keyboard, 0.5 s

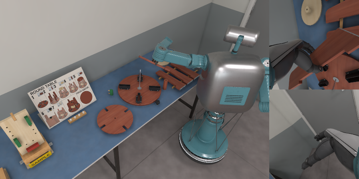R 1111 1124 1365, -67 25 70, 73 2 69, 96, tips 15 -12 123, 21 106 124, 4 106 125. L 197 1054 1425, -41 74 -54, 19 -51 -84, 60, tips 15 -9 125, 21 -84 125, 4 -84 125. Base. Camera 1216, 1 70 72, 100 -2 0

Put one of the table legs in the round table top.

L> a106 r32 s45 k10 q16 j16 x15
